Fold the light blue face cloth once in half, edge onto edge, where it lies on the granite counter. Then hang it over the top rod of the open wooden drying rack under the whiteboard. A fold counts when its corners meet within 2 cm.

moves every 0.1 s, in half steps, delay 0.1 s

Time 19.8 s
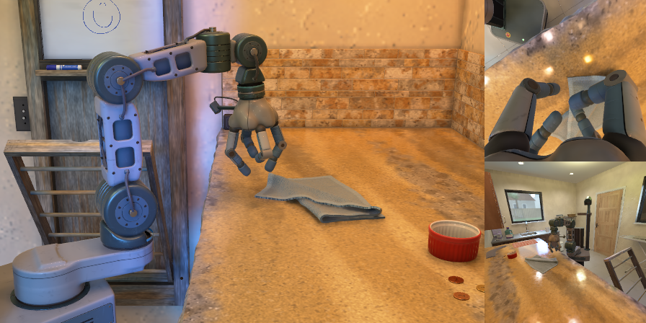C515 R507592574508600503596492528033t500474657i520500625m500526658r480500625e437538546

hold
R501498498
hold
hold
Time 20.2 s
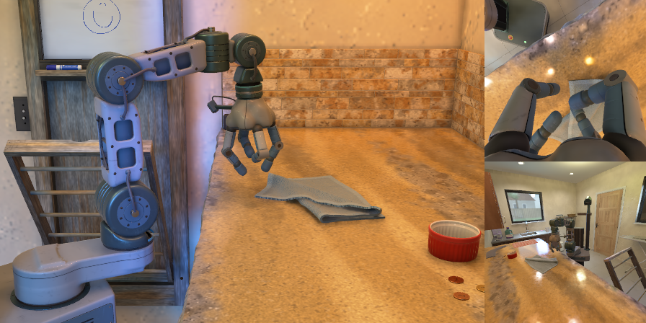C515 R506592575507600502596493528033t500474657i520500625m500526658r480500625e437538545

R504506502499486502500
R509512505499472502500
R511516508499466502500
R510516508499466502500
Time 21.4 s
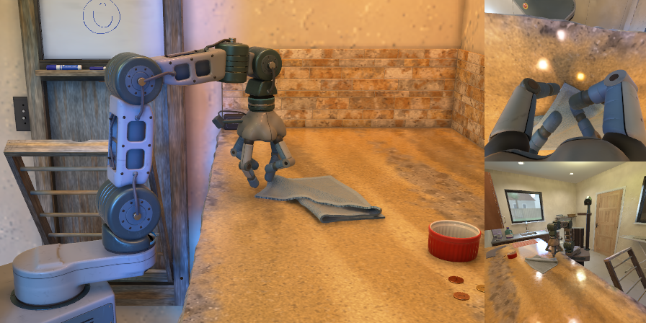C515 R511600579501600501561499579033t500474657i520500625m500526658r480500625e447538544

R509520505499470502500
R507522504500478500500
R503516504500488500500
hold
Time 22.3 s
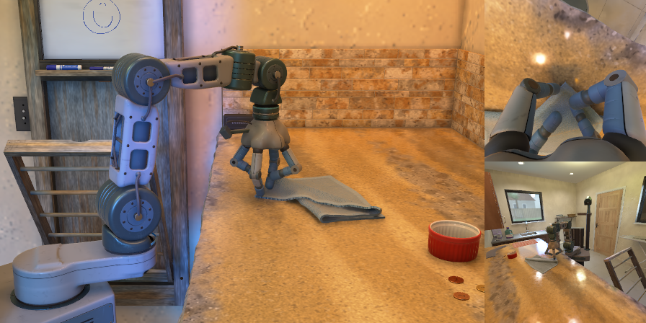C515 R513605580500600500540500591033t500474657i520500625m500526658r480500625e450539545

R500512500
R500512500
R500510500
R500500500
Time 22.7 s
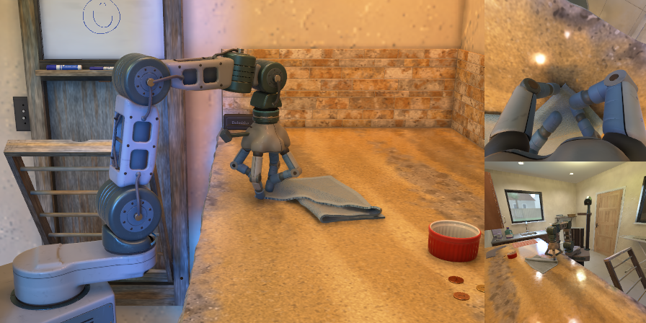C515 R513607580500600500540500591033t500474657i520500625m500525657r480500625e450539545

hold
hold
hold
hold
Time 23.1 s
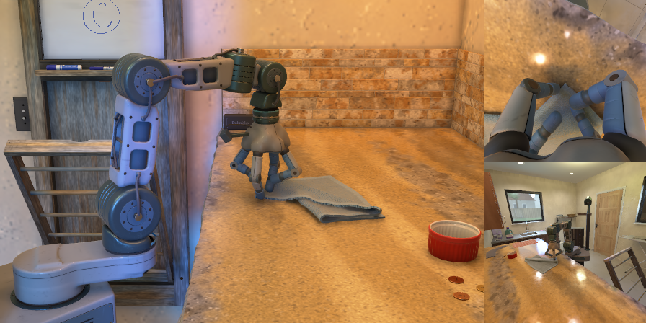C515 R513607580500600500541500591033t500474657i520500625m500526657r480500625e450539545

hold
R501502498
R501504498
R500504500
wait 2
Rt500511501m500494501
Rm500492500
Rt500513499m500492499
Rt500516495m500490498
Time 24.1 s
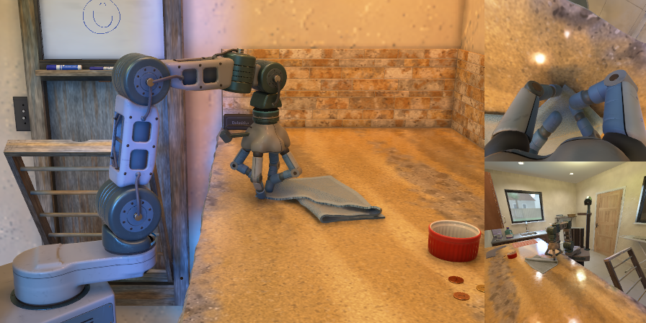C515 R513607580500600501540499591021t500481659i520500625m500521657r480500625e450539545

Rt500518493m500490497
Rt500514494m500490497
Rt500508496m500489496
Rt500506496
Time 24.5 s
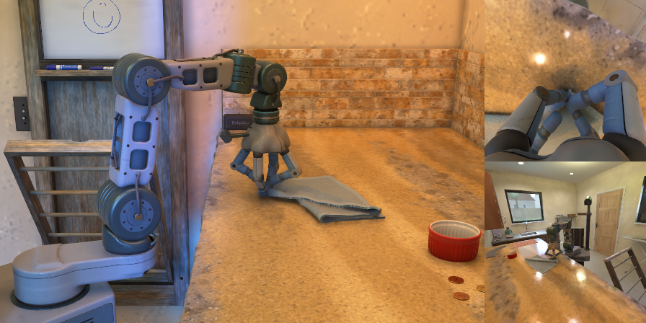C515 R513607580500600500541500591003t500493656i520500625m500515657r480500625e450539545

hold
Rt500506496m500488495
hold
Rm500488494
R500500500m500488494
R504478502498504499500
R511452506498508499500
R520440513502514496500
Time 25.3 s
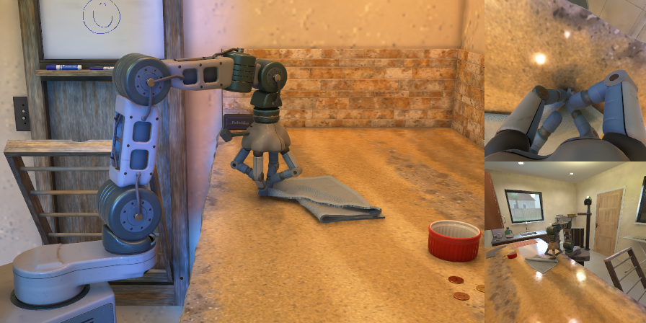C515 R514606580500600500542500591003t500491657i520500625m500514657r480500625e450539545

R528442520504522493500
R534450525508528490500
R538460530508532489500e509504534
R541472529509532487500e511506529
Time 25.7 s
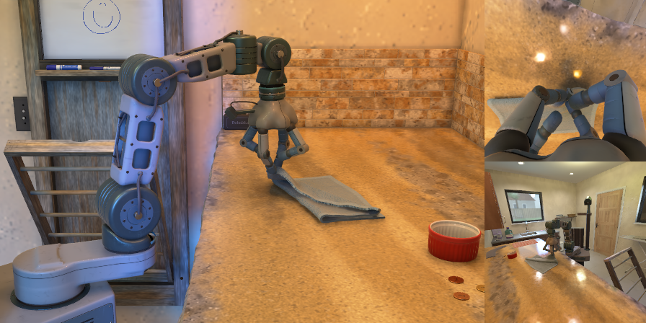C515 R519593584505600503555495584003t500492656i520500625m500514657r480500625e453540549

R538482530509532487500e518508508
R538488526511532488500e523506496
R538492526510532490500e521508500
R534494525509528491500e516506504
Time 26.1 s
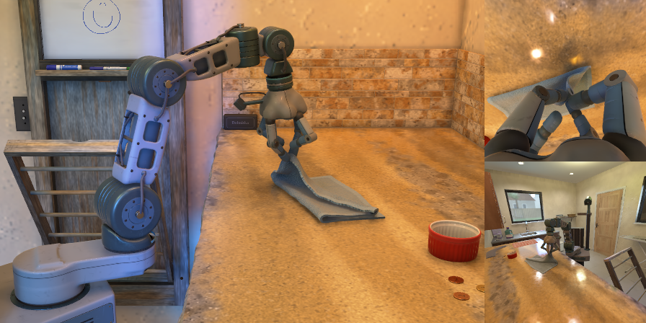C515 R528589590515599508572484567003t500492656i520500625m500514657r480500625e457541552

R527496522508522493500e511504506
R517496511506512494500e504504502
hold
Rm500487494
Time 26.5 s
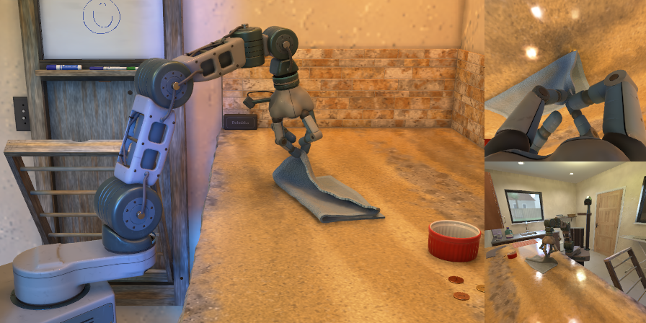C515 R534588595521597510581477553003t500492656i520500625m500514657r480500625e460542554

hold
hold
Rm500487493
hold
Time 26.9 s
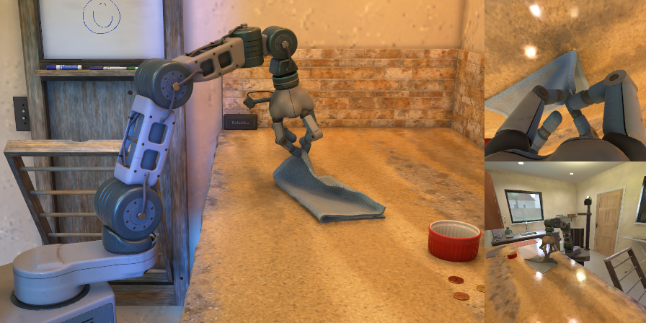C515 R534588595522597510581476554003t500492656i520500625m500513657r480500625e460542554

hold
hold
hold
hold
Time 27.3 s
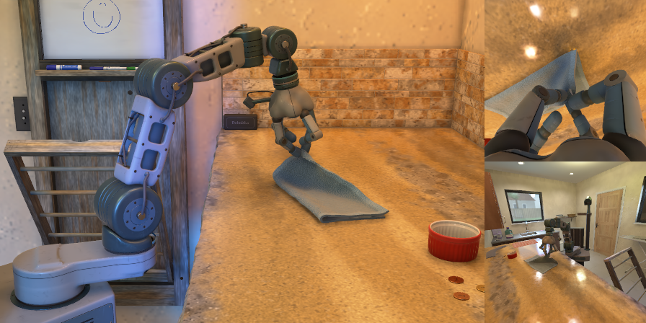C515 R534588595522597510581476554003t500492656i520500625m500513657r480500625e460542554

hold
hold
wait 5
R512506516506512497500
R526512532513524493500
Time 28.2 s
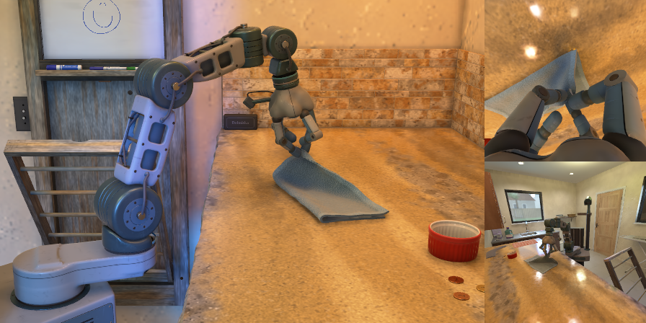C515 R534588595522597511581475553003t500492656i520500625m500513657r480500625e460542554

R531516540516528491500
R531516542519528490500
R533524536517522489500
R536534526514514487500
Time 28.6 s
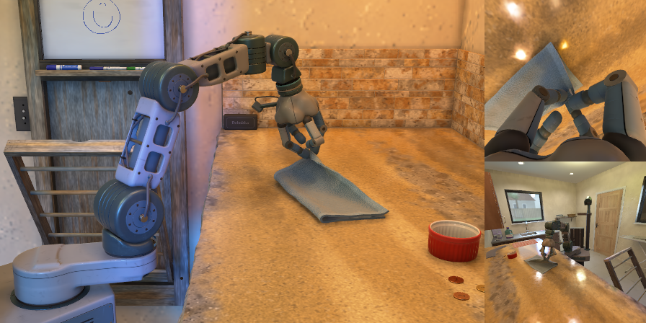C515 R541591604531594517588465532003t500492656i520500625m500513657r480500625e463543553

R533542518510506485500
R530546512509500484500
R524546506508498486500
R517542502506500489500
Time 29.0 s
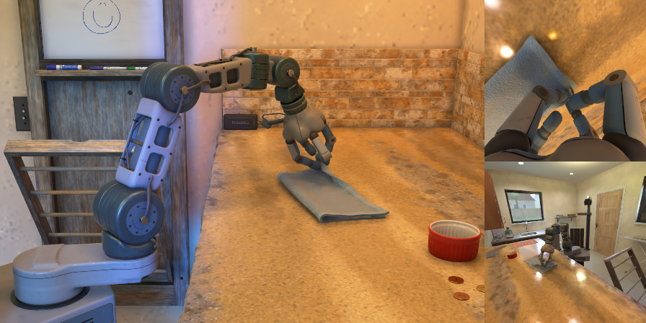C515 R548601608541589522585454526003t500492656i520500625m500514657r480500625e463544552

R509524500503500495500
R502508501
hold
hold
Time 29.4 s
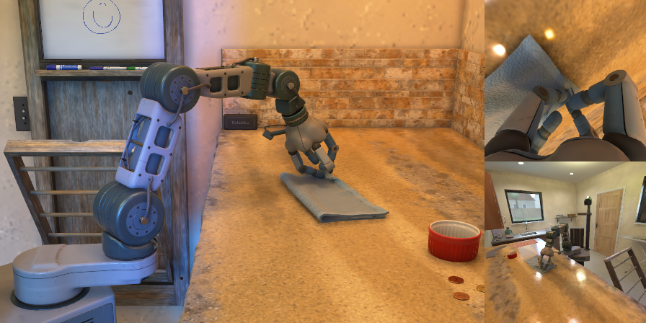C515 R550605608544587523584451525003t500492656i520500625m500514657r480500625e464544550

Rt500492501m500506500
Rt500491499
Rt500491499m500506500
Rt500489499m500506499
Rt500486501m500506499
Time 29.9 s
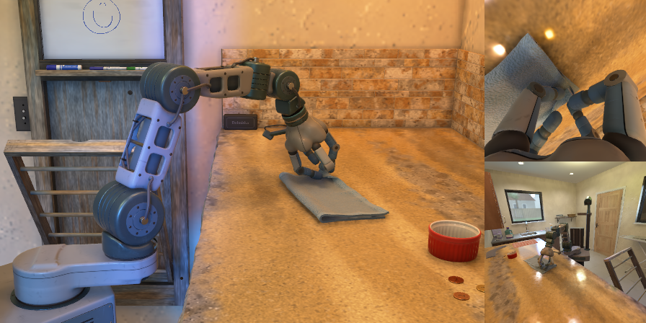C515 R550605608544587523584451525015t500485655i520500625m500518657r480500625e464544550

Rt500484502m500506499
Rt500482503m500508500
Rt500482503m500509501
Rm500510501
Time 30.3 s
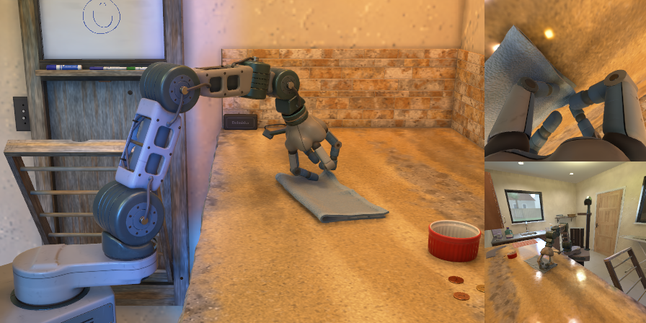C515 R550604608544587523583451525034t500472655i520500625m500525656r480500625e464544550

Rm500510501
Rm500510501
Rm500509500
R500506500
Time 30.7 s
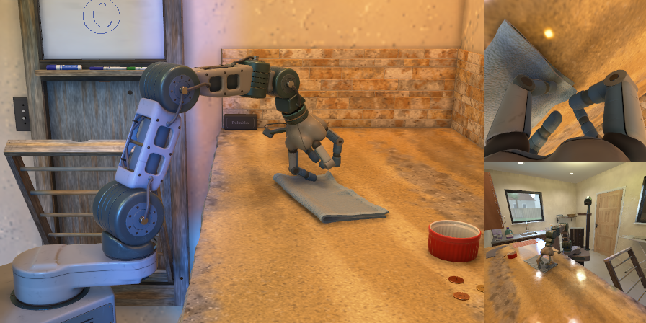C515 R550604608544587524583451525051t500467655i520500625m500537657r480500625e464544550

R502484501497500505500
R504462497495500509500
R499450481491502516500
R485448460487502525500
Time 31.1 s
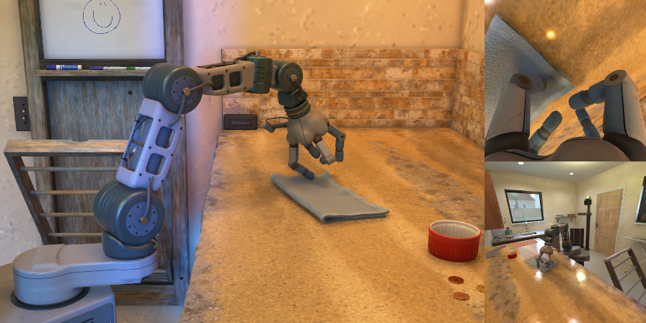C515 R551600608541589522585454526065t500458658i520500625m500543657r480500625e465544552

R471466445485502528500
R466486441485502528500
R476496460490502518500
hold
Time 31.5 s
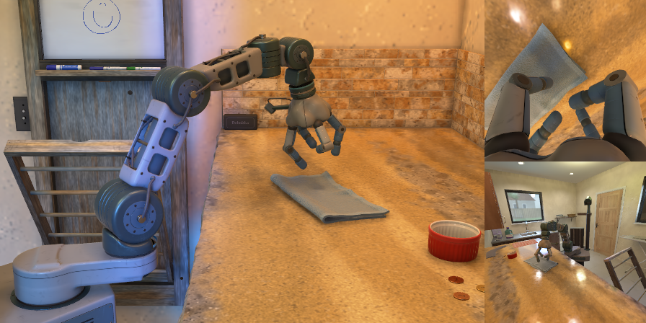C515 R545592597524596512592474528067t500457658i520500625m500543657r480500625e469546554

hold
R489498483496500507500
R481496464491502516500
R476496460490502518500e491498534
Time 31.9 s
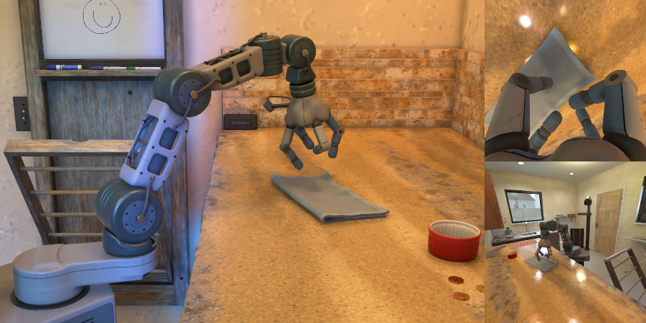C515 R543592594519598510593479528067t500457658i520500625m500543657r480500625e469546554

R475500466491500516500e490500531
R477500467492500514500
R487500477
hold
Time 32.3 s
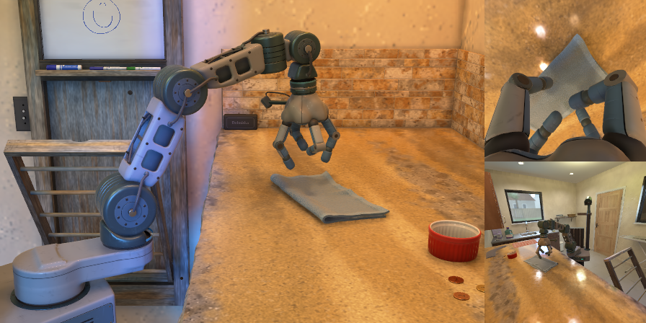C515 R538591586508600504595491529067t500457658i520500625m500543657r480500625e468546559

hold
hold
R516504520503500495500
R531508544507500488500
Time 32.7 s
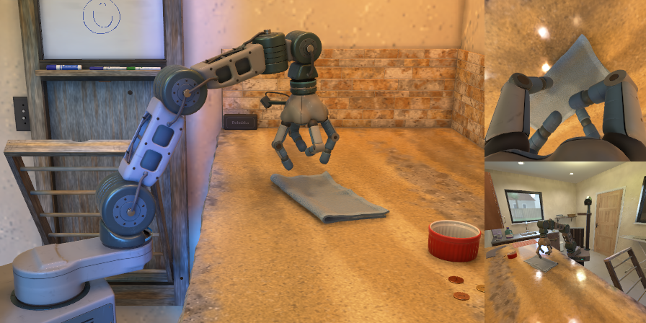C515 R537592585507600503596492529067t500457658i520500625m500543657r480500625e468546559

R541512562509500484500
R544512565510500482500e532522499
R547510569512498479500e536528497
R548510574513498477500e530532503
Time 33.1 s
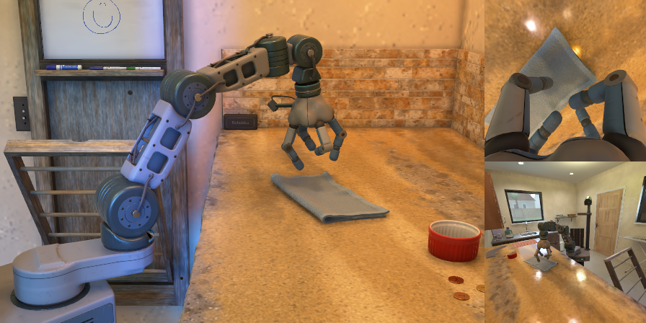C515 R545594597517598509594481528067t500457658i520500625m500543657r480500625e472549561

R544514570511498481500
R542520557509498484500
R535522540508500489500
R527522526506500494500
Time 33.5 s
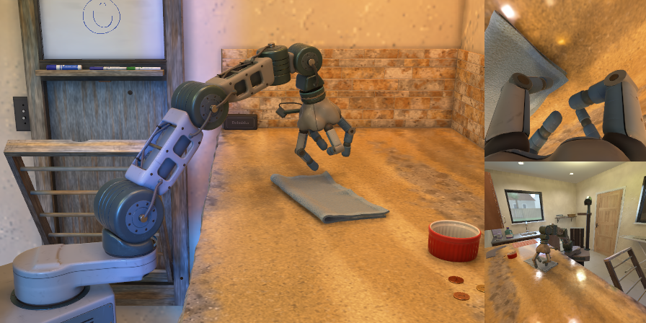C515 R555597611530594515590467527067t500457658i520500625m500543657r480500625e478556564

R522518519
R515516518
R510512510501500498500
hold
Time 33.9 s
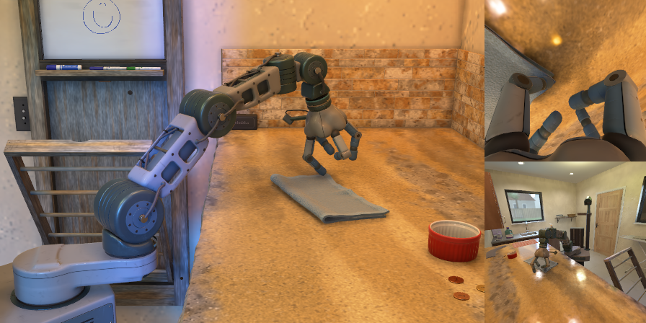C515 R560602616532593517589464527067t500457658i520500625m500543657r480500625e481560567

hold
hold
hold
R496478491499500502500
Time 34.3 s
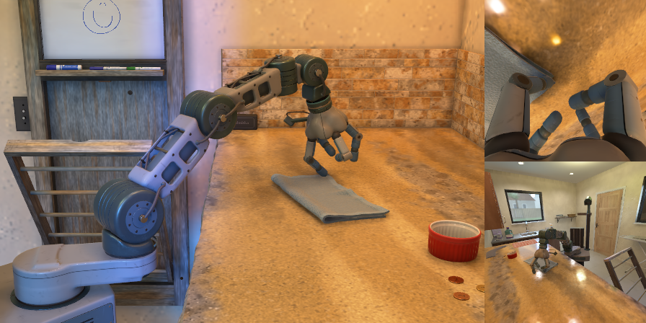C515 R561602616533593518589464526067t500457658i520500625m500543657r480500625e482561566

R486458479496500507500
R470462459491498516500
R459476438486496522500
R456488426485496524500
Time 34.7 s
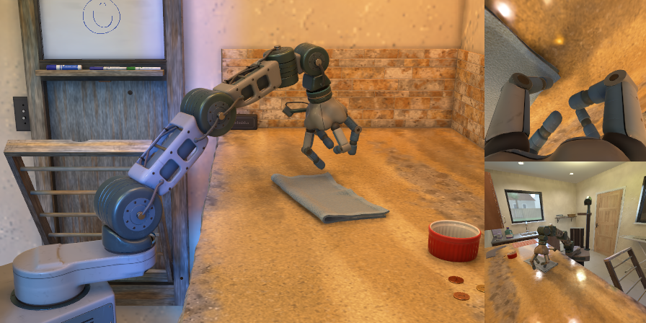C515 R558596612527595515591469528067t500457658i520500625m500543657r480500625e481560569

R468496450490498515500
R486500479
hold
R500502500499500502500
